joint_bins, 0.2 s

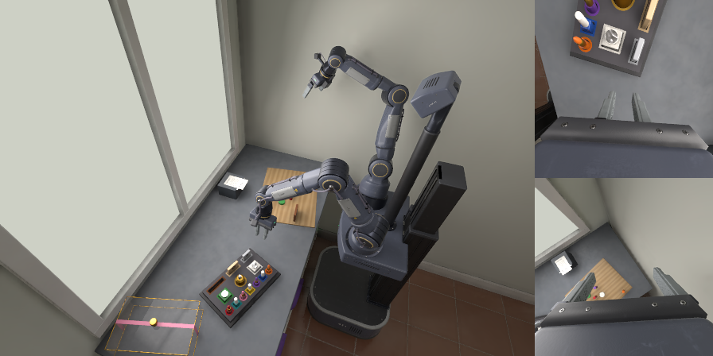R joints 2 6 22 62 -41 95 34, 463 -322 512, 41 -23 -88, -49 -87 0, 105. L joints -14 34 -23 95 -22 50 89, 495 291 111, 3 17 -99, 99 -16 0, 29. Torso joints 500. Base. Camera 211 963 1169, 26 -67 -70, -93 -36 0

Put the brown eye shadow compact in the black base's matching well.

128 128 128 128 128 128 128 243 105 128 125 142 129 127 160 68 128 128 128 128
